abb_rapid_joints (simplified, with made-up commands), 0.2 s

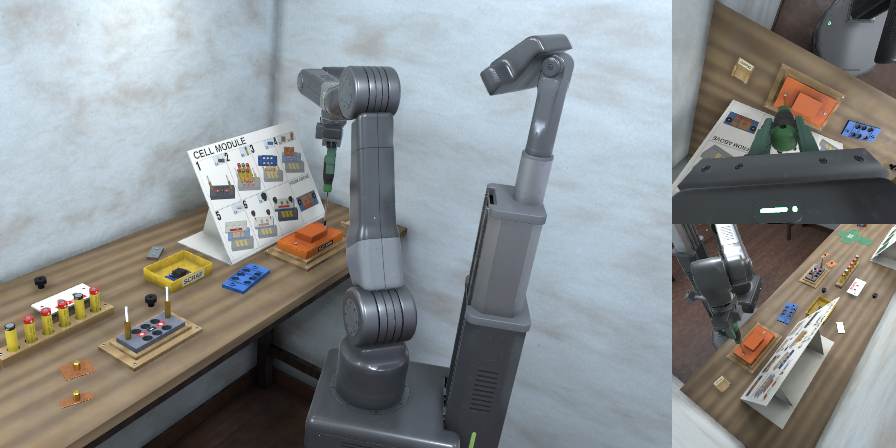R joints 61 29 62 0 88 -67, 258 -494 1038, 0 -1 -100, -10 99 -1, 31. Torso joints 342. Base. Camera 15 1059 1587, 12 -90 -41, -98 -17 8
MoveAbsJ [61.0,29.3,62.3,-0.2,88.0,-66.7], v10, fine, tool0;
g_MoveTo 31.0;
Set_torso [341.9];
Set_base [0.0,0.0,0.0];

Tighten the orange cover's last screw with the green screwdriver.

MoveAbsJ [61.2,29.4,63.0,0.1,87.3,-38.7], v20, fine, tool0;
g_MoveTo 21.5;
Set_base [-0.1,0.0,0.0];
